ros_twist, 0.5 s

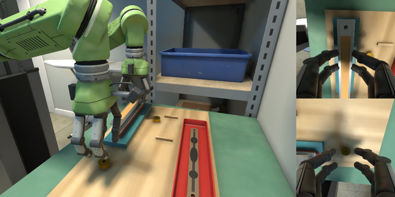R 441 -249 73, -1 1 -100, -1 -100 -1, 37, tips 19 -27 147, 18 27 147, -18 27 146, -18 -27 147. L 452 4 79, 0 0 -100, 100 -8 0, 24, tips 18 19 145, 18 -21 146, -18 -21 145, -18 20 145. Base. Camera 598 -518 297, -18 91 -37, 98 19 -1

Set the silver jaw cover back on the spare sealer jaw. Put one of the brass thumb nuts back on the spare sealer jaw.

right_twist: {linear: {x: 0.000, y: 0.000, z: 0.000}, angular: {x: 0.00, y: 0.00, z: 0.00}}
right_gripper: {position: 0.037}
right_thumb: {thumb_x: 0.000, thumb_y: 0.000, thumb_z: 0.000}
right_index: {index_x: 0.000, index_y: 0.000, index_z: 0.000}
right_middle: {middle_x: 0.000, middle_y: 0.000, middle_z: 0.000}
right_ring: {ring_x: 0.000, ring_y: 0.000, ring_z: 0.000}
left_twist: {linear: {x: 0.000, y: 0.000, z: -0.015}, angular: {x: 0.00, y: 0.00, z: -0.02}}
left_gripper: {position: 0.010}
left_thumb: {thumb_x: 0.000, thumb_y: 0.000, thumb_z: 0.000}
left_index: {index_x: 0.000, index_y: 0.000, index_z: 0.000}
left_middle: {middle_x: 0.000, middle_y: 0.000, middle_z: 0.000}
left_ring: {ring_x: 0.000, ring_y: 0.000, ring_z: 0.000}
cmd_vel: {linear: {x: 0.000, y: 0.000}, angular: {z: 0.000}}
